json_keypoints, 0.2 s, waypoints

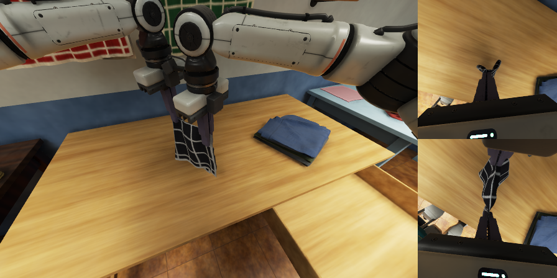R 457 4 1008, 8 -6 -99, 75 -66 10, 3. L 545 108 1031, 8 -6 -99, 75 -65 10, 2. Base. Head 0 42. Camera 154 0 1288, 74 0 -67, 0 -100 0
{"right": {"points": [446.9, 10.5, 1127.5, 448.2, 11.3, 1007.0, 465.5, -3.9, 1009.3]}, "left": {"points": [535.1, 115.6, 1150.2, 553.5, 101.3, 1032.0, 537.0, 115.5, 1029.7]}, "base": [0.0, 0.0, 0.000], "head": [-0.002, 0.734]}

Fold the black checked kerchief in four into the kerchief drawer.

{"right": {"points": [448.2, 0.5, 1128.6, 453.0, -2.5, 1008.3, 469.3, -13.9, 1010.9]}, "left": {"points": [523.8, 113.5, 1151.4, 545.4, 99.5, 1033.7, 528.5, 111.3, 1031.1]}}
